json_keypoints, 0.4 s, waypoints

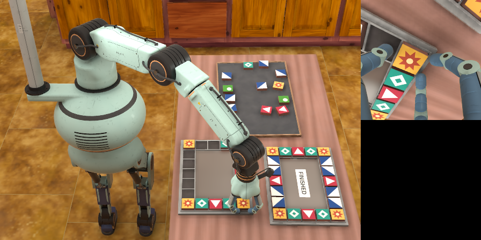R -470 -524 788, -2 0 -100, -100 -2 2, 50, tips 0 -53 147, 20 12 146, -20 12 147. Base. Camera -1450 -435 2104, 72 7 -69, 6 -100 -4
{"arm": {"points": [-467.9, -524.1, 908.4, -434.9, -523.5, 787.8, -505.2, -525.1, 789.1], "thumb": [0.0, -52.9, 146.5], "index": [20.1, 11.7, 146.5], "middle": [-20.1, 11.8, 146.7]}, "base": [0.0, 0.0, 0.000]}

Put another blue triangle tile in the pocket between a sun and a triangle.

{"arm": {"points": [-464.4, -524.4, 926.1, -431.9, -523.8, 805.5, -501.2, -525.4, 806.8], "thumb": [0.0, -52.3, 146.5], "index": [20.2, 12.0, 146.6], "middle": [-20.1, 11.9, 146.6]}, "base": [0.1, 0.3, 0.000]}
